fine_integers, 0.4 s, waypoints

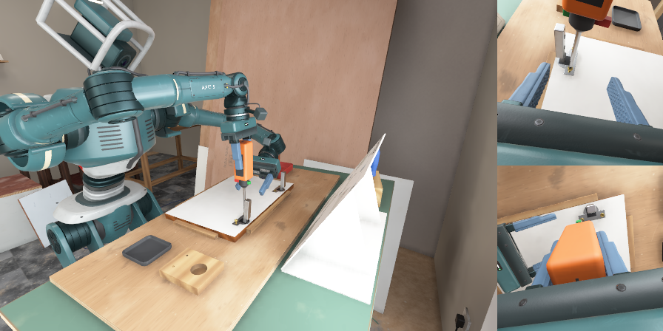R 437 121 205, 13 0 -99, -1 -100 0, 42. L 424 177 103, 0 -87 -49, -100 0 -1, 74. Base. Camera 805 -474 430, -48 82 -32, 86 51 -1
43724,12098,20450,31309,-209,2076,4190,42419,17724,10255,15738,-15793,9290,7437,0,0,0

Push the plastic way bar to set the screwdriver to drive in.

43702,12120,19336,31304,-190,1989,3224,42461,17738,10203,15735,-15788,9286,7437,0,-6,0
